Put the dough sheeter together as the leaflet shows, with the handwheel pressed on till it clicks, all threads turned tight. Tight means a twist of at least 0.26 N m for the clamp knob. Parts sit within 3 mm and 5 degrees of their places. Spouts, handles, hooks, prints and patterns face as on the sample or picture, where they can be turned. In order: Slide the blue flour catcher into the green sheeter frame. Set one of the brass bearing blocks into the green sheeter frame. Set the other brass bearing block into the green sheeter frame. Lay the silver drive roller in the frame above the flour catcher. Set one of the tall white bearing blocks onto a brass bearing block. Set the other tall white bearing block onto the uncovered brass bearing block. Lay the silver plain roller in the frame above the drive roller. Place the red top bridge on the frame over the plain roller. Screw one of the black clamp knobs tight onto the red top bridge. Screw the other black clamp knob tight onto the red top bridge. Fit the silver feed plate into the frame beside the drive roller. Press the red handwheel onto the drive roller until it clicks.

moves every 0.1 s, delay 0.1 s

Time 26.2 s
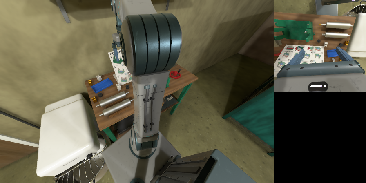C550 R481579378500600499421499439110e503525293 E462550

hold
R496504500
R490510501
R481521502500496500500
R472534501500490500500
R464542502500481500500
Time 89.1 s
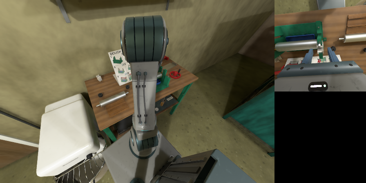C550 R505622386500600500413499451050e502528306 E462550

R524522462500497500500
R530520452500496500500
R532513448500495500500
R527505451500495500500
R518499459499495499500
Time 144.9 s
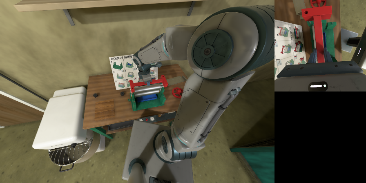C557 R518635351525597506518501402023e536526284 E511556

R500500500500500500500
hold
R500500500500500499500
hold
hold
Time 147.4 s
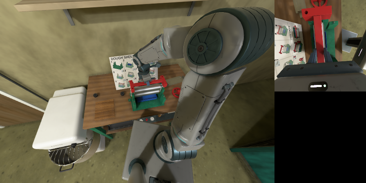C557 R518638353525597504519499402023e536528288 E511556

R500505500
R501505500
R501505500
R500505500
R500505500
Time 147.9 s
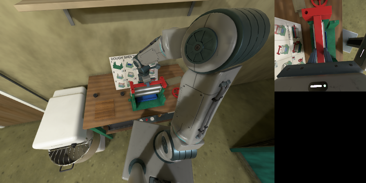C557 R518641353525597504519499402023e535528290 E511556

R500505500
R500505500
R500505500
R500505500
R500505500
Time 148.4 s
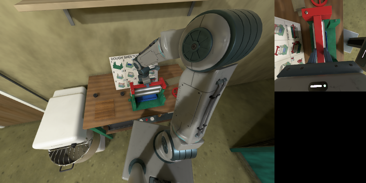C557 R518644353525597504519499402023e535529292 E511556

R500505500
R500504500
R500503500
hold
R500500500500500500500
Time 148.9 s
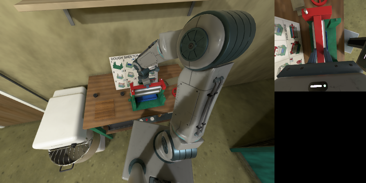C557 R518646353526597504519499402023e534530294 E511556

hold
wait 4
R500499500500500500517
R500500499499500501500
hold
R500500500500500500500
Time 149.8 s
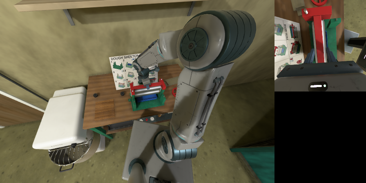C557 R518646353525597504519499402040e535530294 E511556

hold
hold
hold
R500494500500500500518
R497488500
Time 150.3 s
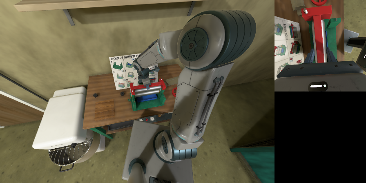C557 R518646353525597504519499402040e535530294 E511556

R487483499500499501500
R474482499499498501500
R457484501498495503500
R443489502497492505500
R438494503497490506500
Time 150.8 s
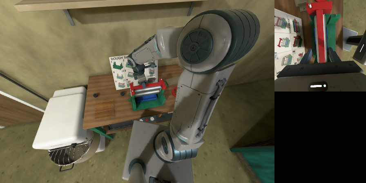C557 R507638353523597504523498403058e533529292 E511556

R439498504498489506500
R446505504498490506500
R454513504498491506500
R464526507498491506500
R471539509499490506500
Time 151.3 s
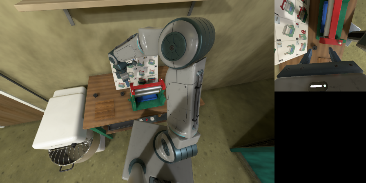C557 R477639355512599502541497409058e525535302 E511556

R478551510499489507500
R483557511499489507500
R489555511499492505500
R492549509500495503500
R495538505
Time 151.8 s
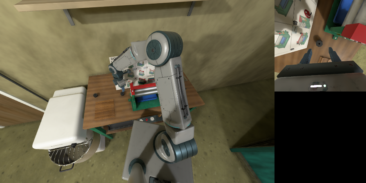C557 R465665360501600500556500417058e519550319 E511556

R499528501
R501518500
R501510500
R500505500
hold
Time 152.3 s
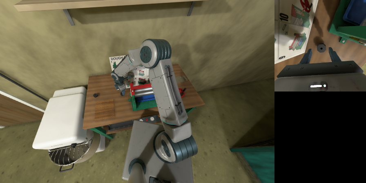C557 R464679362500600501558501419058e515558326 E511556

hold
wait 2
R501500499
R501502499
R501504498499500500500
R501507497
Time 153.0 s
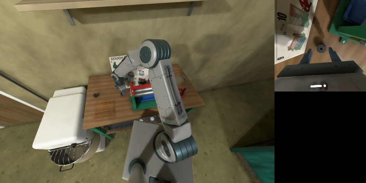C557 R464680362500600501558501419058e514558326 E511556

R501512498
R500515499
R500513500
R500508500
hold
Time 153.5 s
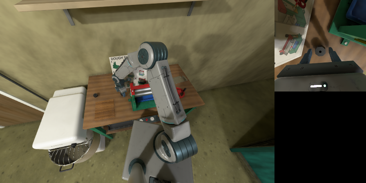C557 R464686361500600500558500418058e513561328 E511556

hold
R500500500
hold
R500500500500500500460
R500500500500500500460
R500500500500500500460
R500500500500500500490
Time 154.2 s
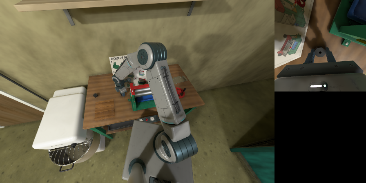C557 R464687361500600500558500418036e512562328 E511556

R500500500500500500490
R501500499500500500490
hold
R500500500
hold
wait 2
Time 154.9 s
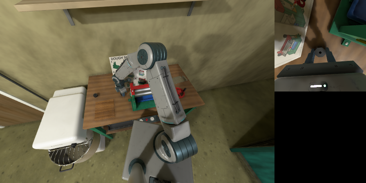C557 R464687361500600500558500418036e512562328 E511556

R501491499
R501481497
R501466492500499500500
R502454485500497500500
R506445480500495500500
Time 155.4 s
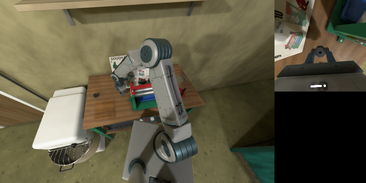C557 R464676358500600500559500419036e515557325 E511556

R510441479499494500500
R515441479499493500500
R520442479499492500500
R526446479500492500500
R531451480500493499500
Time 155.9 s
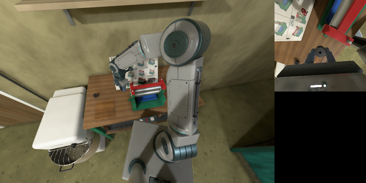C557 R472645347499600500569501427036e528537306 E511556

R534463482499494499500
R534475485499496500500
R527487490499498500500
R518496493
R509504497
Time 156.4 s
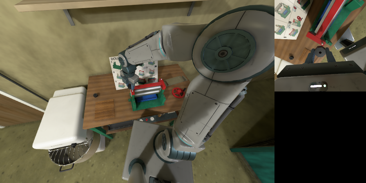C557 R487631339499600500574501433036e537526284 E511556

R503509499
R501509500
R500506500
hold
hold
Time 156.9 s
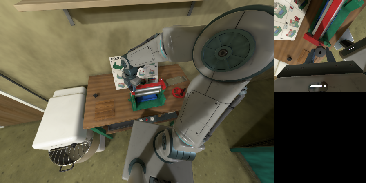C557 R489634338499600500574500433036e538526284 E511556

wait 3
R501501501
R502503502
R503504503501500500500
R502505502501496500500
R501505501500491499500
R500505500500485499500
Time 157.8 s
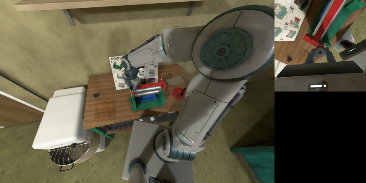C557 R490636339499600501576501435036e538526285 E511556

R500505500500476500500
R501504500501470500500
R500504500501467500500
R500504500500467500500
R500504500500469500500
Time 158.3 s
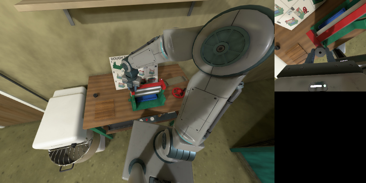C557 R490638339500600501597501475036e540527288 E511556

R500504500500474500500
R499503500500481500500
R499504500501483500500
R500504500
hold
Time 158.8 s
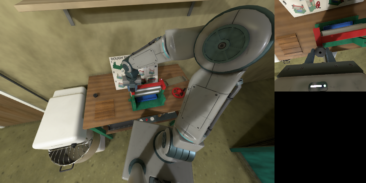C557 R490639340499600501599501511037e542528291 E511556

hold
R500504500500508501506
R500504500500525501500
R499504500499542501500
R499504499499553502500
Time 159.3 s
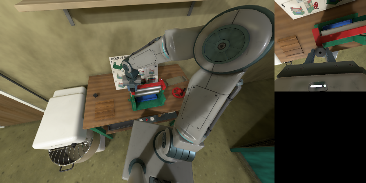C557 R490639340499600501600501496037e541528290 E511556

R499504499500557502500
R499504499500558503500
R499504500500558503500
R499504500500558503500
R499504500501557503500
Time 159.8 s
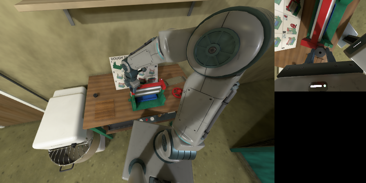C557 R490640340501600501550500413037e536527287 E511556

R499504500501557503500
R500504500501558503500
R500504500501558502500
R500504499501558502500
R500504499501558502500
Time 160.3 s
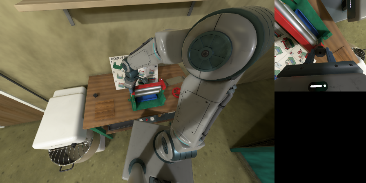C557 R490640340500600500450500413037e533527285 E511556

R500504499500558501500
R500504499500558501500
R500504499500558502500
R500504499500558502500
R500504499500558502500
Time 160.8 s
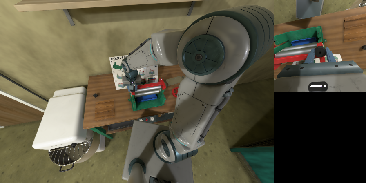C557 R490640340501600501400501500037e530526283 E511556

R500504499500558503500
R500504499500557503500
R499504499500557503500
R499504499501558503500
R499504499501558503500
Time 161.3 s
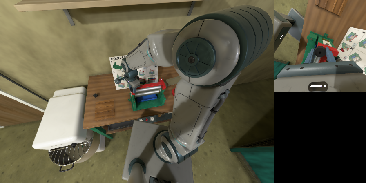C557 R490640340501600500450501586037e528526282 E511556

R499504499501558503500
R500504499501557503500
R500504499501550502500
R500504499501540501500
R500504499501523501500
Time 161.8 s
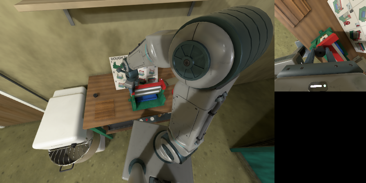C557 R490640340500600500546500589037e526526281 E511556

R500504499501509501500
hold
hold
R500500500500500500500
hold
hold
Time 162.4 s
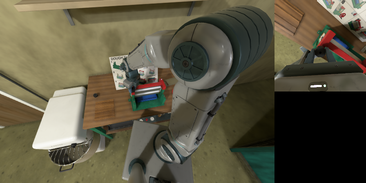C557 R490640339500600500562500578037e526526280 E511556

hold
R500502500500486500511
R500503499500470500500
R499503499501457500500
R500501500501449500500
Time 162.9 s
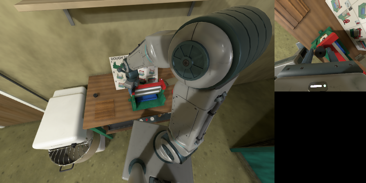C557 R490641339499600500537500593048e526526281 E511556

R500500500500446500500
R500500500500445499500
R500500500500444499500
R501499500500444500500
R501499500500445500500
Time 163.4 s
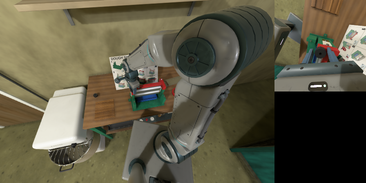C557 R490641339499600500440500580048e528526282 E511556

R500500500500445499500
R500500500500445499500
R500500500500445500500
R501500500501445500500
R500500500501444500500
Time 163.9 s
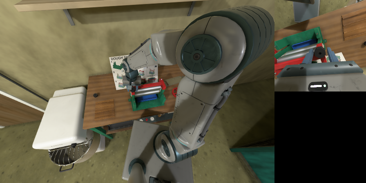C557 R490640339499600499400499490048e530527284 E511556

R500500500500444499500
R500500500500445499500
R500500500500445499500
R501500500500445499500
R501500500500445500500
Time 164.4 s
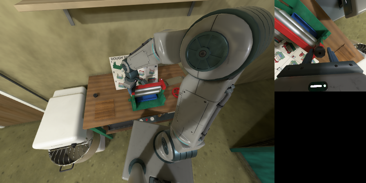C557 R490640339500600500458500409048e533527285 E511556

R500500500500445500500
R500499500501444500500
R500499500501444500500
R500500500501445499500
R500500500500445499500
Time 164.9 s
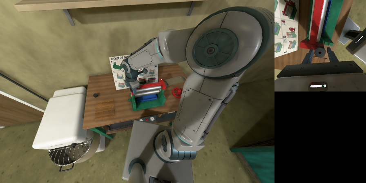C557 R490640339500600500556501417048e536527287 E511556

R500500500500445499500
R500500500500446500500
R500500500500453500500
R500500500500462500500
R500500500500478500500
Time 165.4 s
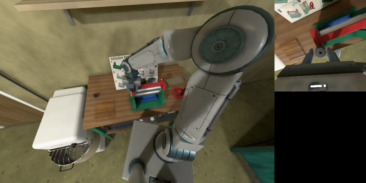C557 R490640339499600500600501497048e540528290 E511556

hold
hold
R500500500500515500485
R500500500500532500500
R500500500500545500500
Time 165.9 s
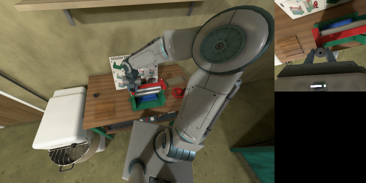C557 R490640339499600500600501495037e541528290 E511556

R500500500500552501500
R500500500500555501500
R500500500500556501500
R500500500500556501500
R500500500500556501500
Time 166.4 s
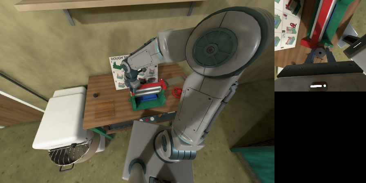C557 R490640339500600500552500414037e536527287 E511556

R500500499500556501500
R500500499500556502500
R500500499500556502500
R500500499500556501500
R500500499500556501500
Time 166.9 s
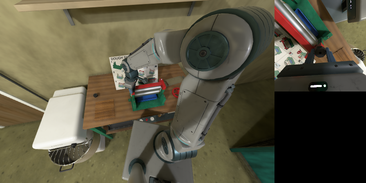C557 R490640339500600500452500412037e533527285 E511556

R500500499500556501500
R500500499500556502500
R500500499500556502500
R500500499500556502500
R500500499500556502500
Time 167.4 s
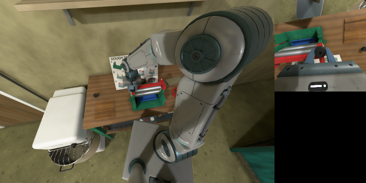C557 R490640339501600499400501498037e530527284 E511556

R500500499501556502500
R499500499501556502500
R499500499501556502500
R499500499501556502500
R499500499501556502500
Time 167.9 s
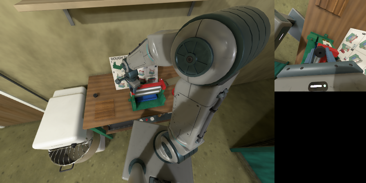C557 R490641339500600499448501585037e528527282 E511556

R499500499501556502500
R499500499502556502500
R499500499502555501500
R499499499501548501500
R499499500501538501500
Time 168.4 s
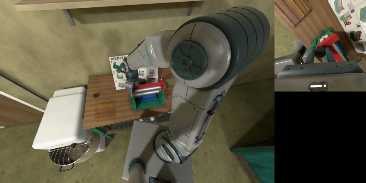C557 R490641339499600499546501589037e526527281 E511556

R499499500501522501500
hold
hold
hold
R499499500501485500511
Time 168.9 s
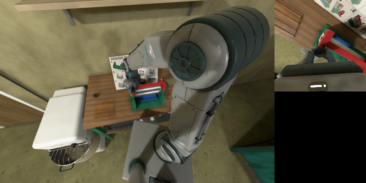C557 R490641339499600499568501573037e525526280 E511556

R499499500501469500500
R499499499501455501500
R501500499501448501500
R501500500501445500500
R500500500501445500500
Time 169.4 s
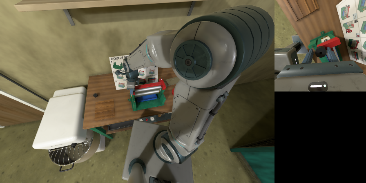C557 R490640339498600500505500600048e527526281 E511556

R499500500500445500500
R500500500500444500500
R501500500500444500500
R501500500500445500500
R500499500500445500500
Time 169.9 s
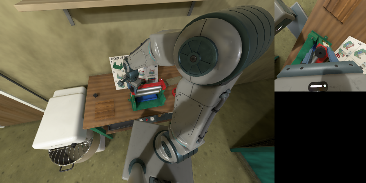C557 R490640339498600499417499555048e529526282 E511556

R500499500501445500500
R500500500501445500500
R500500500501444499500
R500500500500444499500
R500500500500445500500
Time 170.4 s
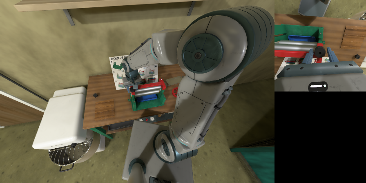C557 R490640339500600499410499457048e531527284 E511556

R501500500500445500500
R501499500500445500500
R500499500500445500500
R500500500501445500500
R500500500501444500500
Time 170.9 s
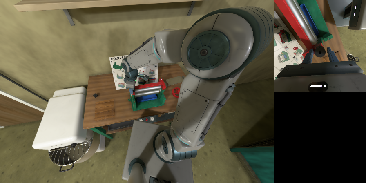C557 R490640339500600499491499400048e534527286 E511556

R500500500500444500500
R500500500500445499500
R501500500501445500500
R500499500500445500500
R500499500500446500500
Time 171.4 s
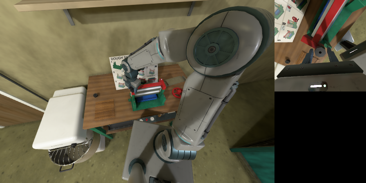C557 R490640339500600500581500441048e537527288 E511556

R500500500500453500500
R501500500501462500500
R500500500500478500500
R500500500
hold
